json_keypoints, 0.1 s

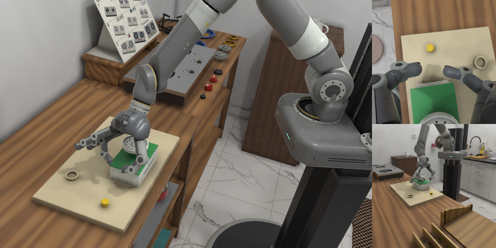R 666 121 131, 31 47 -83, 85 -52 2, 36, tips 0 -33 160, 30 123 158, 0 26 158, -30 123 158. Camera 588 956 893, -11 -81 -57, -99 5 12
{"arm": {"points": [628.6, 64.5, 230.7, 642.1, 135.3, 130.8, 689.4, 106.2, 132.1], "thumb": [0.0, -33.2, 160.2], "index": [30.3, 123.2, 158.2], "middle": [0.0, 25.7, 158.2], "ring": [-30.3, 123.5, 157.8]}}

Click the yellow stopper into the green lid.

{"arm": {"points": [647.0, 82.0, 210.5, 649.8, 154.2, 110.4, 702.7, 131.6, 112.2], "thumb": [0.0, -31.2, 158.2], "index": [30.3, 125.5, 157.0], "middle": [0.0, 29.5, 160.8], "ring": [-30.3, 125.3, 157.1]}}
